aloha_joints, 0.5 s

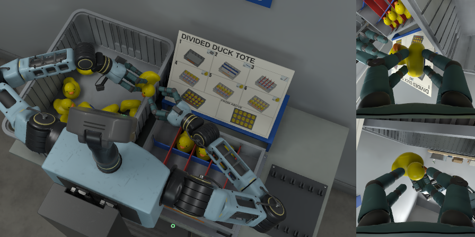R joints 20 54 -49 135 -111 18 60, 383 22 290, 35 92 -15, -93 32 -18, 38, tips 18 -27 131, 19 27 131, -19 27 131, -19 -26 131. L joints 54 73 -55 133 94 -53 -71, 413 109 292, 26 -66 -70, 62 67 -41, 20, tips 19 18 129, 19 -18 130, -19 -21 130, -19 22 131. Torso joints 680. Base. Camera -240 -343 1699, 37 18 -91, 40 -92 -1
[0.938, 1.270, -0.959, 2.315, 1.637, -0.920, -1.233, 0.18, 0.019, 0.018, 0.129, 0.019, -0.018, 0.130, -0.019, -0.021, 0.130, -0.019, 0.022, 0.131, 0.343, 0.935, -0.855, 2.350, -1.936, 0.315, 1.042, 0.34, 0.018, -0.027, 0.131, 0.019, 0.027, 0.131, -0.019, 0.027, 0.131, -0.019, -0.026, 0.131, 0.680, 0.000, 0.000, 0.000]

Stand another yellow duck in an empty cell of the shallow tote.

[0.937, 1.270, -0.958, 2.312, 1.640, -0.918, -1.238, 0.05, 0.018, 0.011, 0.127, 0.019, -0.005, 0.125, -0.019, -0.004, 0.124, -0.019, 0.002, 0.122, 0.253, 0.703, -0.793, 2.351, -2.383, 0.534, 1.253, 0.43, 0.018, -0.032, 0.131, 0.019, 0.032, 0.131, -0.019, 0.032, 0.131, -0.019, -0.031, 0.131, 0.680, 0.000, 0.000, 0.000]
